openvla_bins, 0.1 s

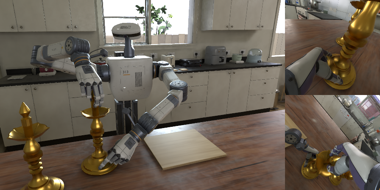R -177 26 746, 0 96 29, 57 24 -79, 31, tips 15 24 124, 24 70 125, 6 70 125, -10 40 64, -22 39 58. L -146 258 808, -71 62 32, 18 -28 94, 63, tips 18 6 125, 16 -100 126, 6 -45 64, -10 -43 57, -22 -41 52. Base. Camera 505, -2 -96 -29

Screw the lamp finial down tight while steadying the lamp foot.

128 128 128 128 106 121 76 128 130 128 128 128 128 128 127 128 128 128 128 128 128 128 128 128 128 128 128 128 129 128 128 128 128 128 128 128 128 128 128 128 128 128 128 128 128 128 128
